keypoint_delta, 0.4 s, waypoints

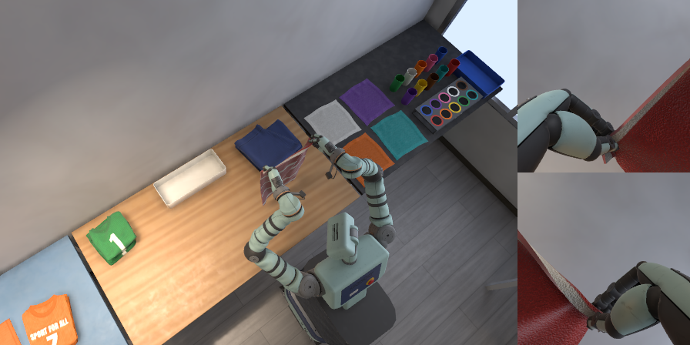R 290 1316 709, -47 70 54, -46 -72 53, 2, tips 11 29 105, 18 41 105, 4 45 107. L 105 1315 575, -35 70 62, 34 72 -61, 0, tips 12 -34 104, 18 -40 105, 4 -41 105. Base. Camera 2662, 5 92 39, 100 -5 0

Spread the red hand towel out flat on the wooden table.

R498500498498497502502503498t507539478i497474485m501483490 L498499498500502500500502500t506464478i497523486m500512493 B500619512
